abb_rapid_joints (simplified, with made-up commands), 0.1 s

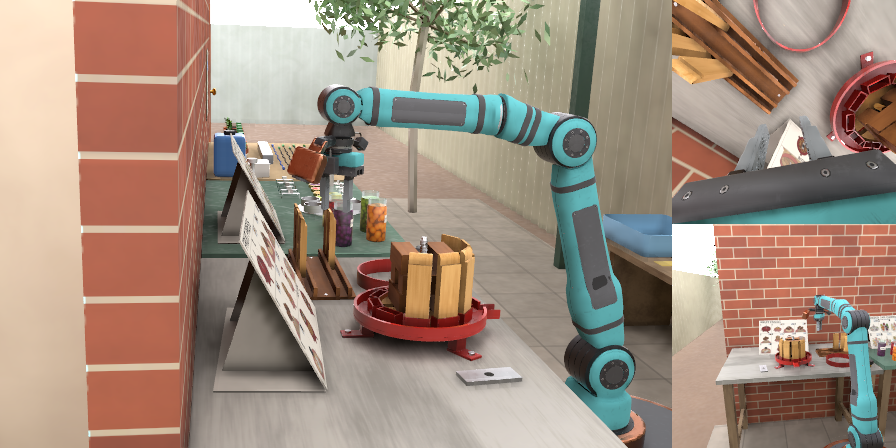R joints 0 11 76 0 93 -51, 769 3 220, 0 1 -100, -78 63 1, 42. Camera 1168 1720 594, -22 -95 -23, -98 22 4
MoveAbsJ [-0.1,11.2,75.9,0.4,92.8,-51.1], v10, fine, tool0;
g_MoveTo 42.3;

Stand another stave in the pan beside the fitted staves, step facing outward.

MoveAbsJ [5.7,13.3,74.7,0.1,91.6,-73.3], v400, fine, tool0;
